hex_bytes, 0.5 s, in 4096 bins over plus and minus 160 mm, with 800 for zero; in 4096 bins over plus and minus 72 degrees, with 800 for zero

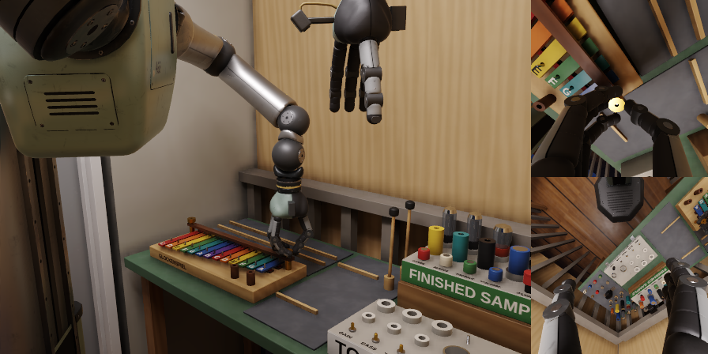R 132 65 679, 0 100 0, -4 0 100, 126, tips 0 -75 145, 23 74 147, 0 74 147, -23 74 147. L 48 446 1098, 0 100 0, 100 0 8, 18, tips 0 15 144, 23 -5 143, 0 -21 148, -23 -4 143. Base. Camera 531, -1 24 97, 100 3 0

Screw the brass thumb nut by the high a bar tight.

8008008008008008000008008008008008008008008008008008008007F17F17FF8067FDB04F98800800800800800800800800800800800800800800800
